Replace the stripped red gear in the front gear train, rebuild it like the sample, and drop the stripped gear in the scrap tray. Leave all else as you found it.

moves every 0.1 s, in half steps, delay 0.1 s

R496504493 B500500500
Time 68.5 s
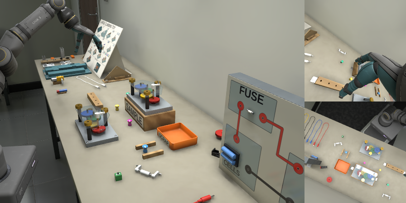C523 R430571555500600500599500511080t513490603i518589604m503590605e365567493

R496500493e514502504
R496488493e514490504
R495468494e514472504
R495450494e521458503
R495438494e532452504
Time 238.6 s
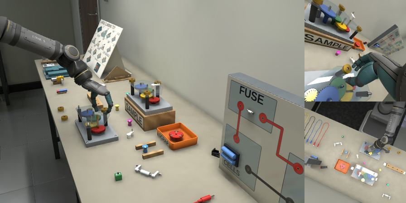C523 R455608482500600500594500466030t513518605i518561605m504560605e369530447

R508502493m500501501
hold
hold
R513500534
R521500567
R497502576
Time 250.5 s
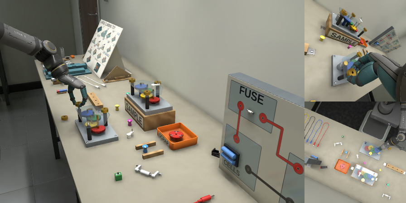C523 R430607495500600499594499465017t512523604i518554605m504552605e360527446

Rt500499500i500501500m500501500
Rt500499500i500501500m500501500
Rt501498500i500502500m500502500
Rt501498500i500502500m500502500
Rt501496500i500505500m500506500
Rm500506500
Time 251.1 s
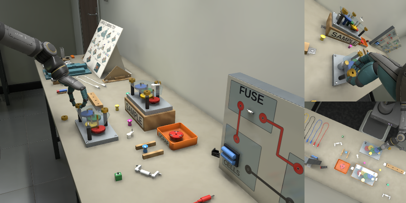C523 R430608496500600499594499466023t513520604i518557605m504555605e360527446

Rt500498500
hold
R502502499
R518500511
R528498523501500502500
R506498532
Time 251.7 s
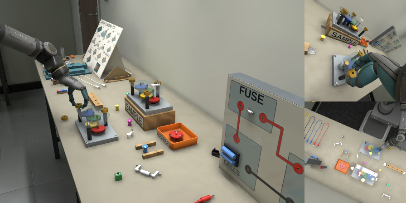C523 R431608496500600499594499466031t513517604i518561606m504561605e361527447

R471498525
R449500484
R455500441
R491502426
R525502444m499493499
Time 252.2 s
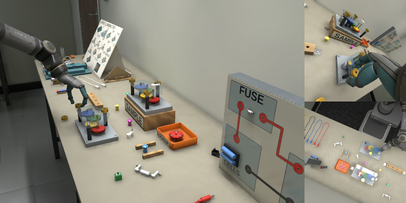C523 R428607497500600500594500466034t513517604i519562606m504566606e360527446

R548502501i498495499m499498500
R544502551m500499500
R506502569i500499500
R468500552502500499500t505505500
R449502493t504505500
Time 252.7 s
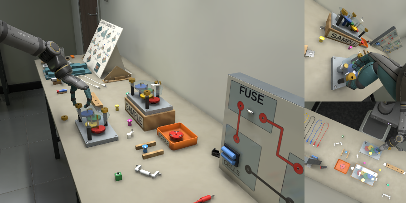C523 R433607498499600500594500466034t510514604i517560605m504560605e362528449

R453500443t501502500
R491502426
R525502444
R548502501i498495499
R546502550i499499500
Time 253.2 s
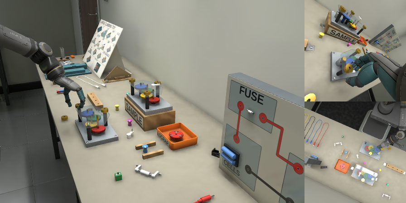C523 R429607491500600500594500466030t513518604i518561606m504561605e360526444

R506502569
R469502553
R449502493t504505500
R453500443t501502500
R490500424
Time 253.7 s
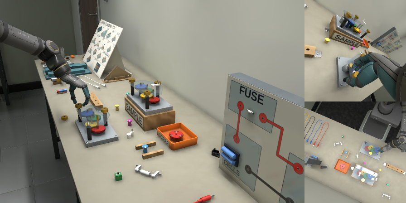C523 R429607500500600500594500466031t513518604i517561606m504562606e361528449

R525502444
R548502501i500495499
R544502551
R506502569
R469502553i500501500
